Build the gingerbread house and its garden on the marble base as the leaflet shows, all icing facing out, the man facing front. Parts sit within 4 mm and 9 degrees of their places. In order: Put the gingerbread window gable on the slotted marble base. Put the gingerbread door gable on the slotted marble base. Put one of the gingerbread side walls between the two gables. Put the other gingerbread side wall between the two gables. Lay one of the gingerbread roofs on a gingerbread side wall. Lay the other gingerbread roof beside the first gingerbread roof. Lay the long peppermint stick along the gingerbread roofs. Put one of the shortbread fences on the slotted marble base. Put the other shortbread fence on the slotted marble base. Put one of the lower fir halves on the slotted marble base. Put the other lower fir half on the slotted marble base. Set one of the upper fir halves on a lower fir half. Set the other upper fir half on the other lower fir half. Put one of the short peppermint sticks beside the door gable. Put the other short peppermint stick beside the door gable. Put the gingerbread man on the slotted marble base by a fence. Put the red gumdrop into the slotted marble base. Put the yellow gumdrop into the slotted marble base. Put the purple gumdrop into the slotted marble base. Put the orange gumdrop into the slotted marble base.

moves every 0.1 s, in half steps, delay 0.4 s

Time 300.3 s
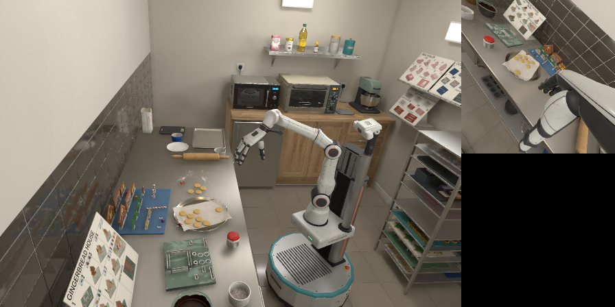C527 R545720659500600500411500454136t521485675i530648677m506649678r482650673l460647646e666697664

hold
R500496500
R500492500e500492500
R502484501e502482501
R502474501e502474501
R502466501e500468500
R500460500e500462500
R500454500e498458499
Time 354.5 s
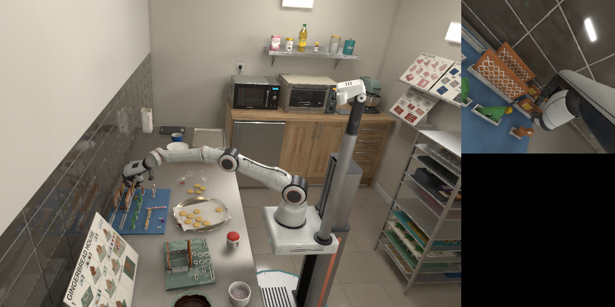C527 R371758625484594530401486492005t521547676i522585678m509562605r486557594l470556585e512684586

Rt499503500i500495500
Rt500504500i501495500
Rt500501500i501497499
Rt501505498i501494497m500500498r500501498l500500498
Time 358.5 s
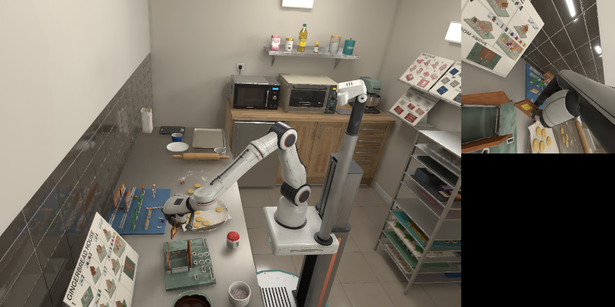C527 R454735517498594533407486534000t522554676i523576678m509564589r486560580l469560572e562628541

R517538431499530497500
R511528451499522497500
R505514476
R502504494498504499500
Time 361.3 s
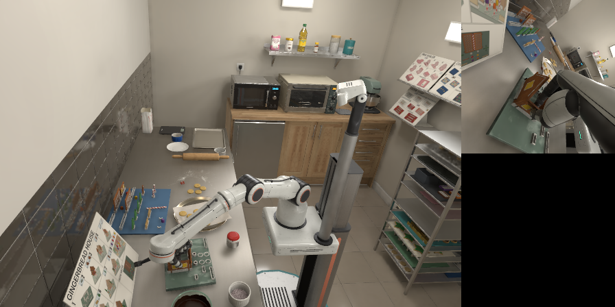C527 R462756485530594515480491597000t522554676i523576678m509564589r486561579l469560572e532674510

R502498505
R502498505
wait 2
Rt501505499i501496499
Rt500501500i500499500
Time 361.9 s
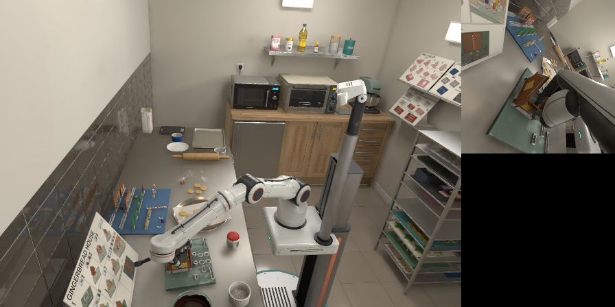C527 R462756486530594515479491597000t522554676i523576678m509564589r486561579l469560572e532674510

Rt500499500i500501500
Rt500498500i500501500
Rt500498499i500502499
Rt500497500i499503500
Rt500496500i499504500
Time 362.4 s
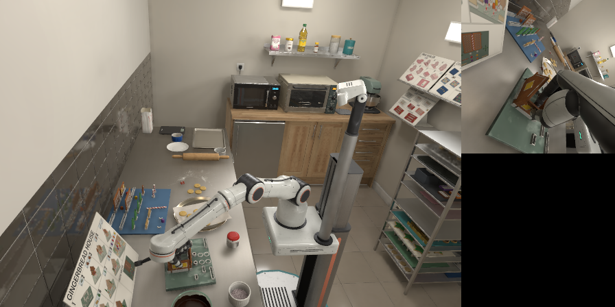C527 R463756486530594515479491597000t522553676i523577679m509564589r486561579l469560572e532674510

Rt500498500i499506500m500500503r500499502l500499502
Rm500495506r501495505l501497507
Rt500501500m500499508r500497508l501498505
Rm500497507r500499505l501498507
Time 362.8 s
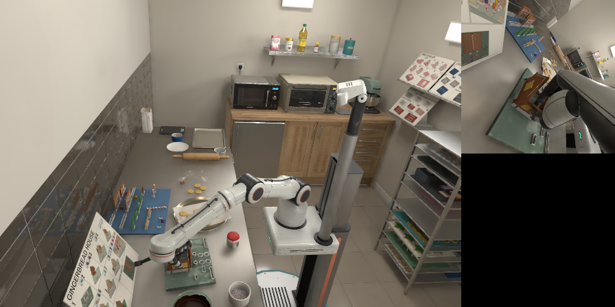C527 R462756486530594515479491597000t521551676i523578678m509564589r486561579l469560572e532674510

R502498501m499501509r500500503l500500504
R503488499r500501505l500500502
R503470499m499502505l501500502
R500448504m500501503r499501505l501500502
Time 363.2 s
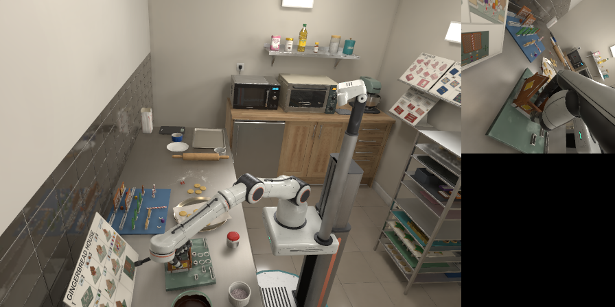C527 R462756486530594515479491597003t521549676i522584678m510561596r486557586l469557578e532674510

R498432510500496500500m500500502r500500503
R491426518500492500500r500499502l500499502
R483430527500488500500
R468446543500482500500
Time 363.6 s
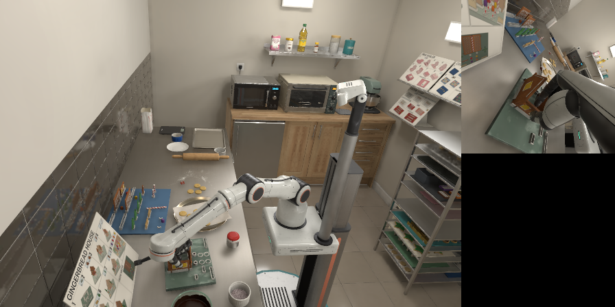C527 R462752485529594515480491597003t521549676i522584678m509562604r486558591l469557582e533672510

R448462559502474501500
R436478569501468503500l501500501
R432488572501466503500
R430492573500464504500
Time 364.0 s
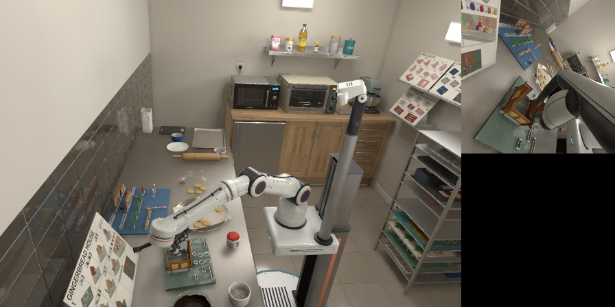C527 R460739488528595516474491596003t521549676i522584678m509562605r486557594l469556584e534666513

R429496575498464506500
R432498574498466506500
R430502573500466506500
R431504571500466506500
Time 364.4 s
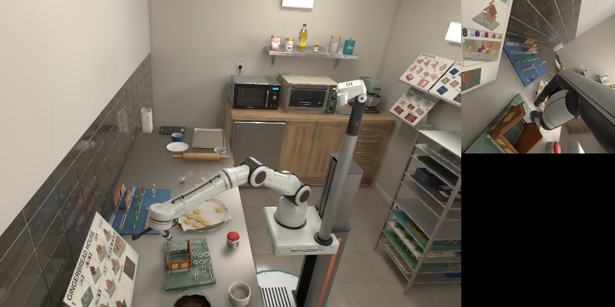C527 R447733502524594523453491588003t521549676i522584678m509562605r486557594l470556585e534659520

R430504573498466506500
R430504573498466506500
R430506573498466506500
R428508572498468506500
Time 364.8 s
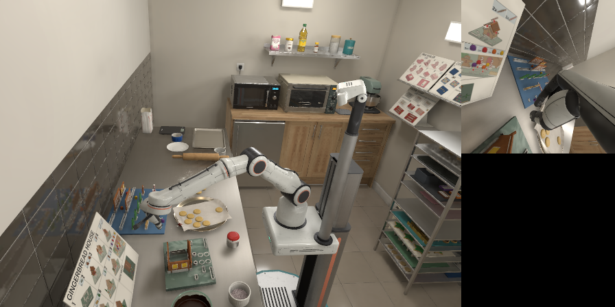C527 R430733519516595528432490573003t521549676i522584678m509562605r486557594l470556585e534652529

R425508574497468507500
R424512571497470507500
R425512569496472505500
R431514561496478505500t500498500i500501500
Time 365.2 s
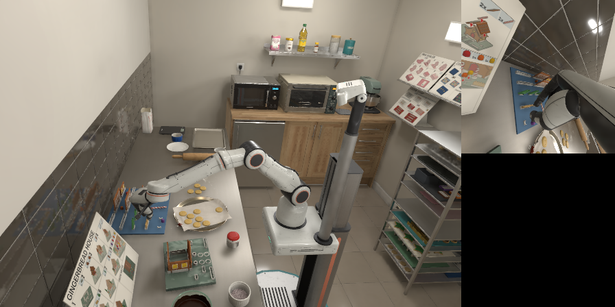C527 R414735534508595531416490553003t521549676i522584678m509562605r486557594l470556585e533649538

R444514544498486506500
R464510525
R485504511
hold
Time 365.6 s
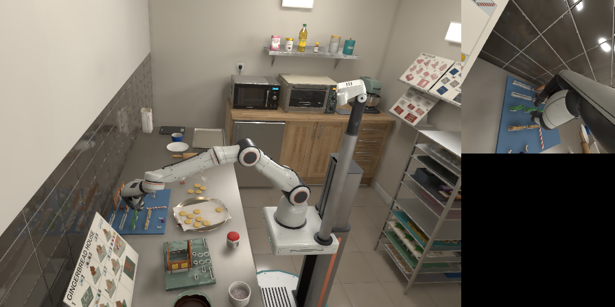C527 R397737549500595530406490534003t521549676i522584678m509562605r486557594l470556585e527652547

hold
hold
hold
R501500498
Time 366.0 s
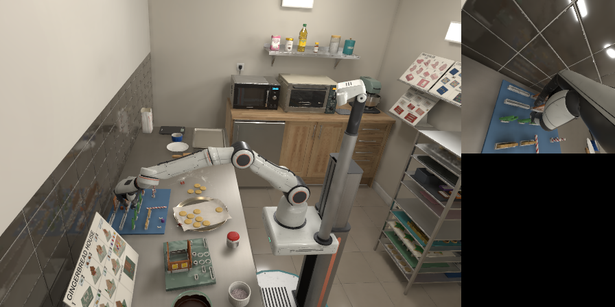C527 R389740555497595530405489528005t521547676i522585678m509562606r486557594l470556585e523657550

hold
hold
hold
B500499500
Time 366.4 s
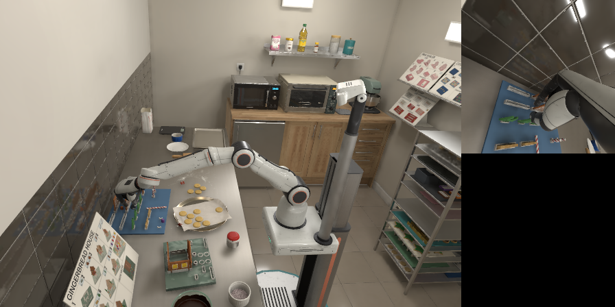C527 R389740555496595529405488528005t521547676i522585678m509562606r486557594l470556585e523656550

B500492500
B501479500
B502464500
R501500509 B503453501
B504445501
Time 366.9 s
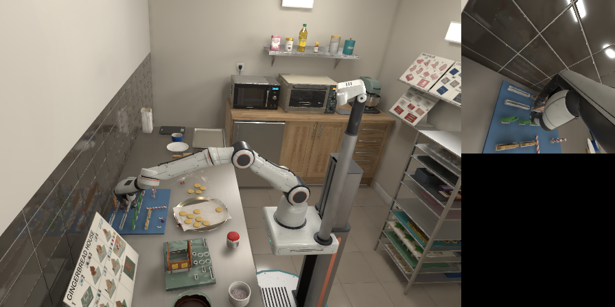C527 R388740555496595530405488528005t521547676i522585678m509562606r486557594l470556585e523657551

B504442500
B503443500
B502450501
B502460501
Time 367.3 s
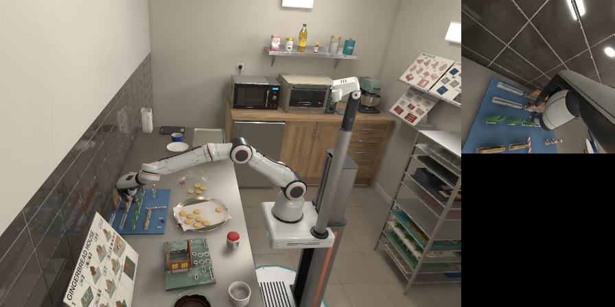C527 R386740569496595530405488528005t521547676i522585678m509562606r486557594l470556585e521657564

B502474500
B501488499
hold
hold
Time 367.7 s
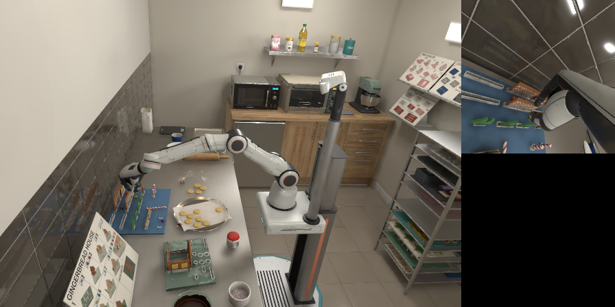C527 R382740592496596529405488528005t521547676i522585678m509562606r486557594l470556585e516657588

hold
hold
R486500520500494500500
R467504539499484502500
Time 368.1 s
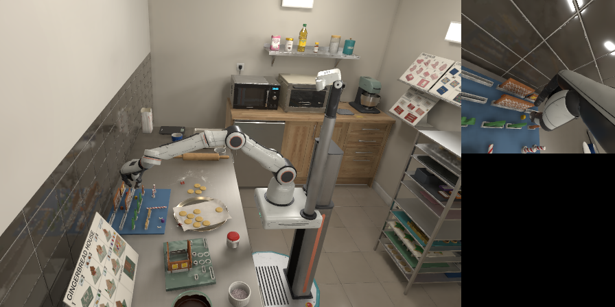C527 R380740600496596529405488528005t521547676i522585678m509562606r486557594l470556585e515657595

R448512559497476501500
R435522571497470501500
R427528574499468504500
R429530575498470506500
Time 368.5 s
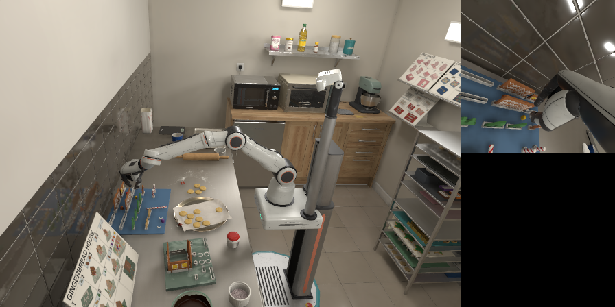C527 R379740600496595530404488526005t521547676i522585678m509562606r486557594l470556585e514657595

R442524563496476505500
R458516550498482506500
R478508528498490506500
hold
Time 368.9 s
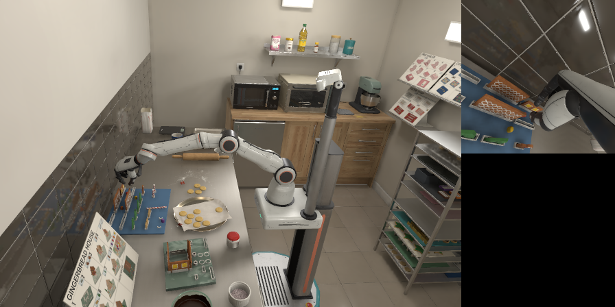C527 R365745614491596528401489506005t521547676i522585678m509562606r486557594l470556585e507668604

hold
hold
R501518498501500503500
R499536497
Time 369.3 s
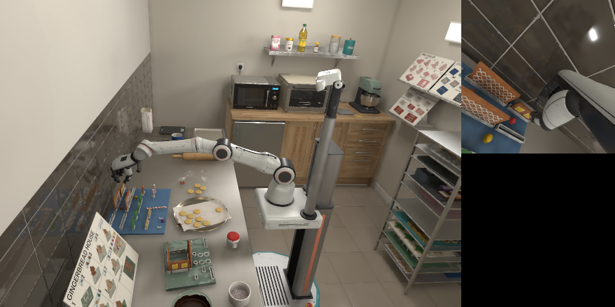C527 R356749624486596525401488493005t521547676i522585678m509562606r486557594l470556585e501683611

R501542498
R502536501
R504520501
hold
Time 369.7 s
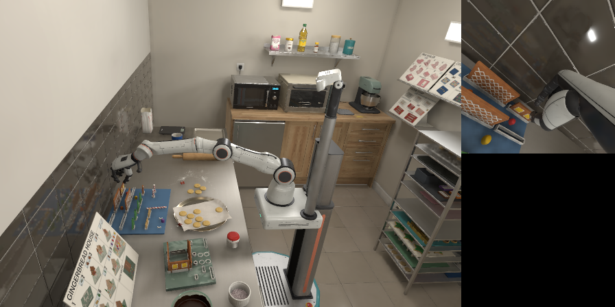C527 R355751624484596525401486493005t521547676i522585678m509562606r486557594l470556585e501682611

R503494499
Rt500502500i500498500
Rt500504500i500496500
Ri500496500
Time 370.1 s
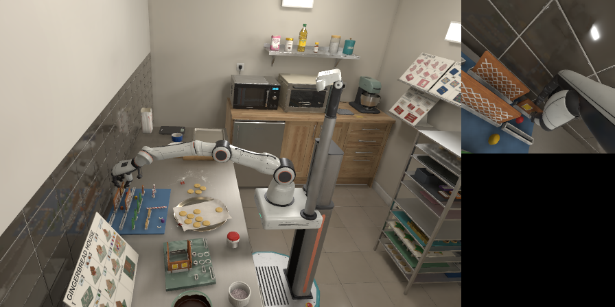C527 R355759624484596525401486492005t521547676i522585678m509562606r486557594l470556585e500685611

Rt500504500i500495500
Rt500503500i501496500
Rt500503500i501495500
Rt500503500i501495500
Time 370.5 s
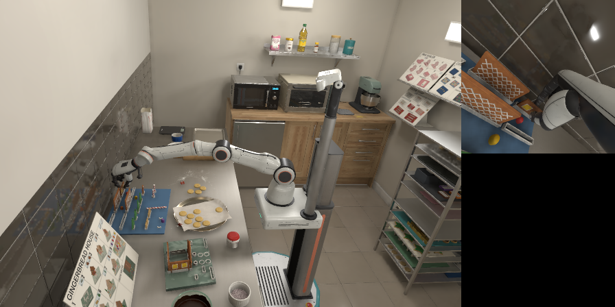C527 R355758624484595525401486492002t521549676i523583678m509562606r486557594l470556585e500685611

Rt500499500i500499500
Rt500503499i500496498m500500499r500500499l500500499
Rt501508498i501493497m500500495r500500496l500500496
R502496501t501510497i501492497l501500496
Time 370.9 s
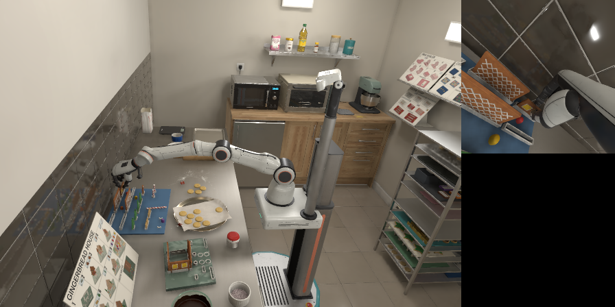C527 R355758624484595525401486492000t521553676i523578679m509562605r486557594l470556585e500685611

R502478501m500500495r500500496l501501496
R504456500t501510497i502491497m500500496r500500496l501501496
R513434494499498502500t501509497m500500496r500500496
R522426489500496500500m500500496r500501496l500501497
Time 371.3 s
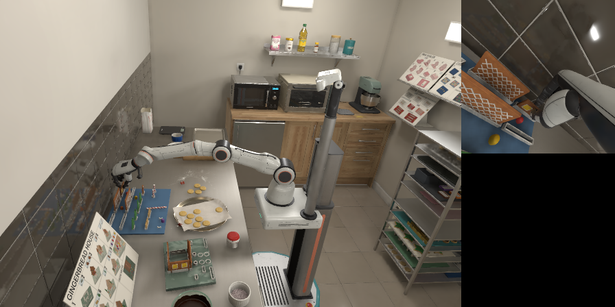C527 R355758624484596525401486492000t521553676i523576678m509562604r486557592l470556584e500685611

R533422483500494500500i501491497m500500496r500501496l500501497
R543424472501490498500m500500496r500501496l500501497
R559440455501484498500m500500496r499501496l500501497
R571458440499480497500m500500496l500501497
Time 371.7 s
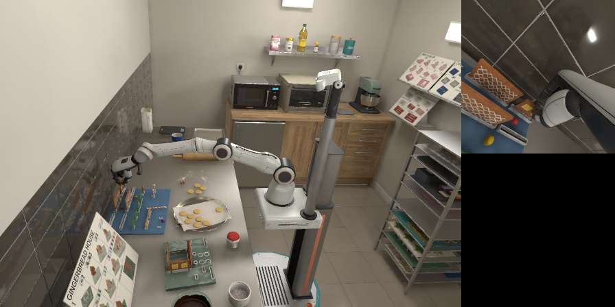C527 R356750623483595525401485492000t522554676i524576678m509562598r486557587l470557578e502679611

R578474430499476497500
R575486425499476497500m500501497r500502498
R577496421500474496500
R577498421500474496500
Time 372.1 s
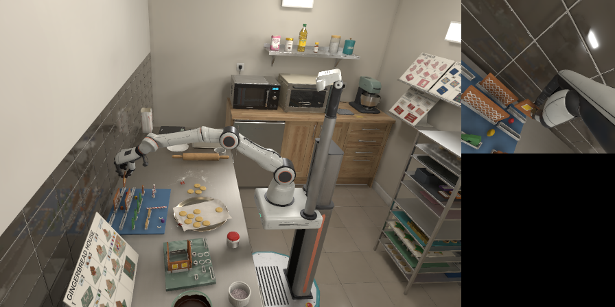C527 R364735617481595524402485484000t522554676i523576678m509562593r486558582l469558575e511661609

R576500423498474495500r499502499l500501500
R574504422498474495500
R572506421497474497500
R575508420499474497500
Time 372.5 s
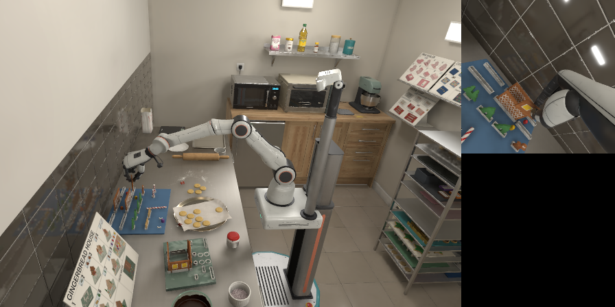C527 R381732600477595521407485466000t522554676i523576678m509563589r486560580l469559573e524645606

R574508422500474496500
R572508421498474495500
R572510421497474497500
R571512421499476497500
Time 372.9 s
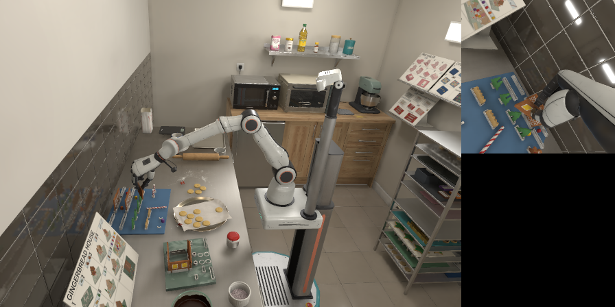C527 R396732583474595517415486449000t522554676i523576678m509564589r485561579l468560572e534636603

R571512421499476497500
R570514422499476497500
R571516421499476497500
R571518421499476497500
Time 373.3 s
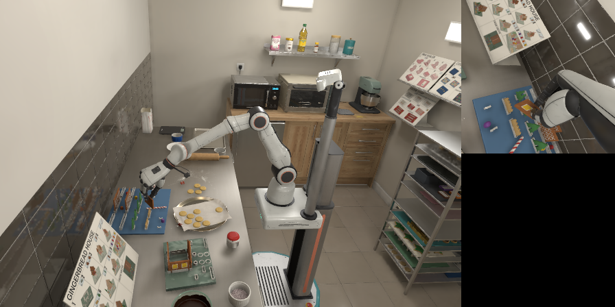C527 R412734565472595512426487434000t522554676i523576678m509564589r485561579l468560572e543631600

R568518422499478497500
R568520422499478497500
R568524422499478497500
R566526421499480497500
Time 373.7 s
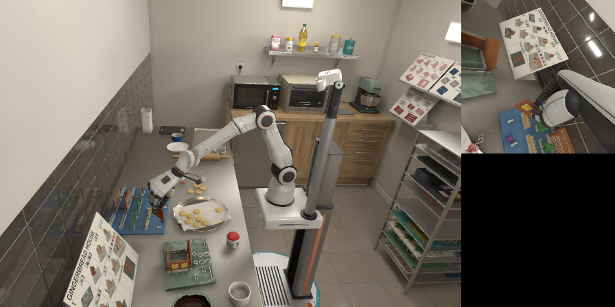C527 R427738548471595508439488422000t522554676i523576678m509564589r485561579l468560572e549628597

R564528420499482497500
R563530424498484499500
R551528436498488499500
R537520457498492499500
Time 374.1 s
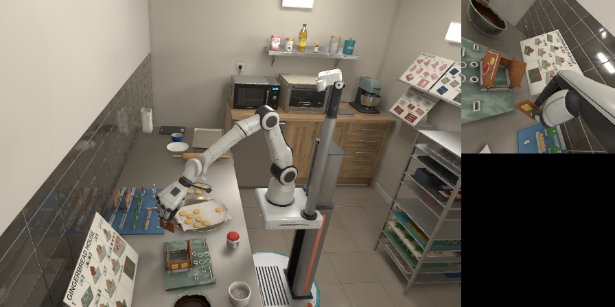C527 R442743530471596504452489413000t522554676i523576678m509564589r485561579l468560572e552627593

R517508479
R506500496
hold
R501498503498498499500
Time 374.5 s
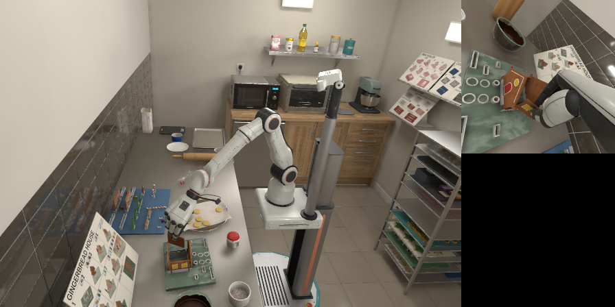C527 R455749513471596501462489408000t522554676i523576678m509564589r485561579l468560572e552628588

hold
hold
hold
hold
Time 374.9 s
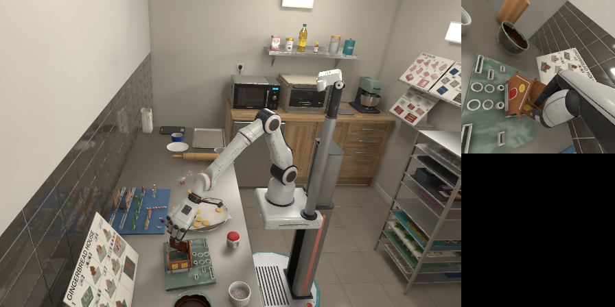C527 R457751510471596500464489407000t522554676i523576678m509564589r485561579l468560572e552629587

R503496503
hold
hold
R501496503
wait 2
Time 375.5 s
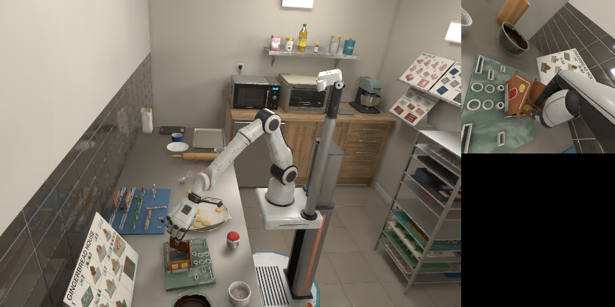C527 R457751510472596499465489407000t522554676i523576678m509564589r485561579l468560572e552629587

R501498503500492500500
R501500503500484500500
R500502504500474500500
R500500504500468500500
R500498504498464499500
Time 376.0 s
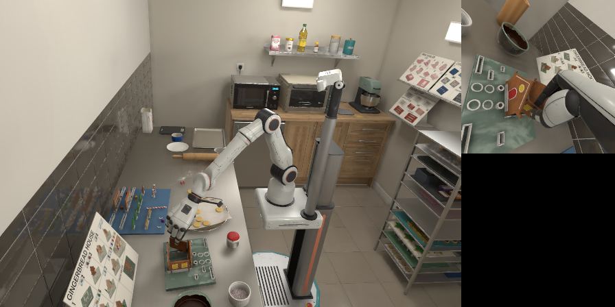C527 R457750510472596499465489407000t522554676i523576678m509564589r485561579l468560572e552629587

R500502504499464497500
R499502504499464497500
R499500504498466499500
R500500504498470499500
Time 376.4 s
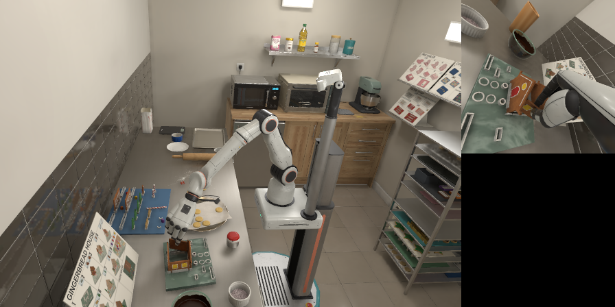C527 R457751510472596495482489402000t522554676i523576678m509564589r485561579l468560572e549630587

R500502504501478498500
R501506503
R502512501
R502518501
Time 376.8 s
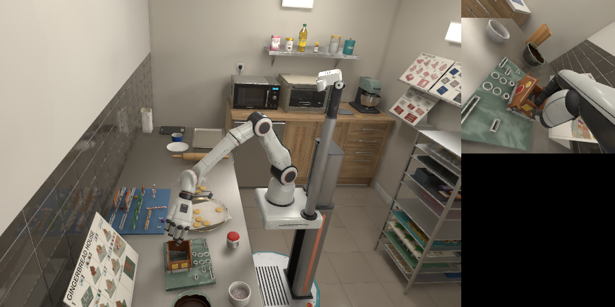C527 R457751510474596487509489401000t522554676i523576678m509564589r485561579l468560572e542634587

R501520503
R503512503
hold
hold
